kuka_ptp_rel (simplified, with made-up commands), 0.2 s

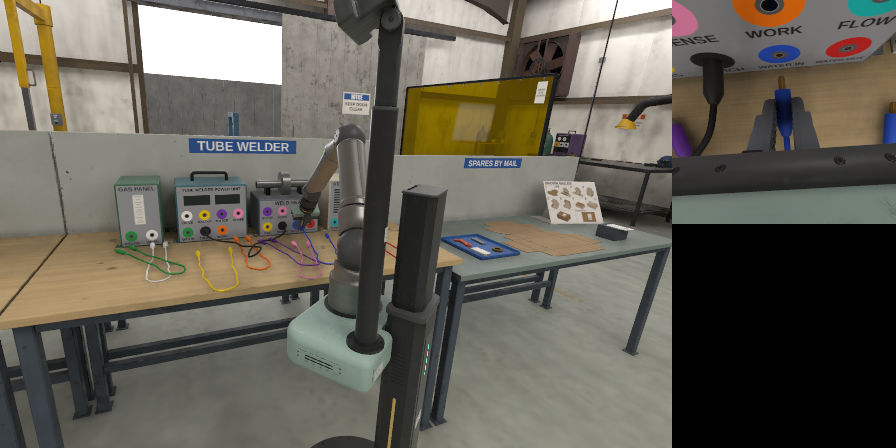R joints 57 38 18 99 -33 11 22, 532 -444 55, 46 -34 -82, -60 -80 -1, 14. Torso joints 519. Base. Camera -348 832 530, 46 -84 -28, -87 -49 5

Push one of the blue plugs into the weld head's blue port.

PTP_REL {A1 0.61, A2 1.78, A3 1.53, A4 -2.87, A5 -2.00, A6 1.75, A7 1.22}
GRIP(0.3)
